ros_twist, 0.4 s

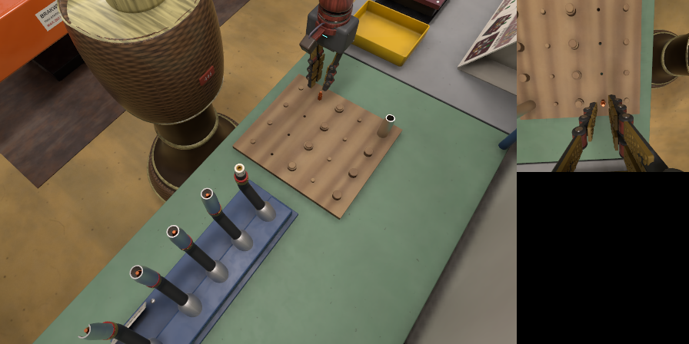R 501 96 85, -1 -1 -100, -100 6 1, 21. Camera 719 -423 711, -29 33 -90, 82 58 -5

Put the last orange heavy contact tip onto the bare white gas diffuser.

twist: {linear: {x: -0.001, y: 0.023, z: -0.049}, angular: {x: 0.00, y: 0.00, z: 0.00}}
gripper: {position: 0.021}
